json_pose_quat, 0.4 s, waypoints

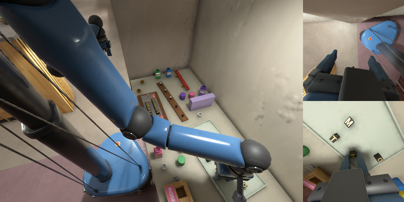R 358 -568 37, 0 0 -100, 73 -68 0, 23. L 299 329 143, 1 1 -100, -56 -83 -1, 94. Base. Camera 91 -536 629, 34 57 -75, 82 -57 -6
{"right": {"position": [0.358, -0.568, 0.037], "rotation": [0.002, -0.917, -0.399, -0.002], "gripper": 0.023}, "left": {"position": [0.299, 0.329, 0.143], "rotation": [0.004, -0.955, 0.295, -0.005], "gripper": 0.094}, "base": [0.000, 0.000, 0.000]}

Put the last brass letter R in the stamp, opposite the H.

{"right": {"position": [0.358, -0.569, 0.030], "rotation": [0.001, -0.917, -0.400, -0.002], "gripper": 0.000}, "left": {"position": [0.300, 0.329, 0.143]}}
